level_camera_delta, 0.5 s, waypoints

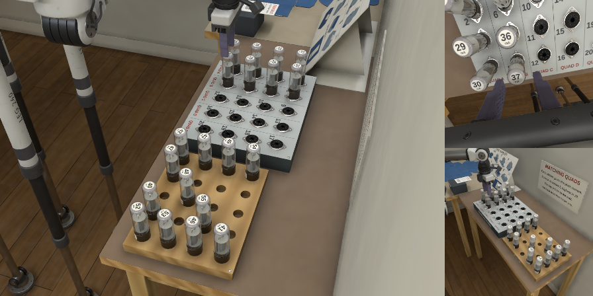R 5 695 1105, 2 100 0, -29 1 -96, 42. Base. Camera 861, -1 69 72, 100 1 0

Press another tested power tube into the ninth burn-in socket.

R461470397500494501500 B500500500
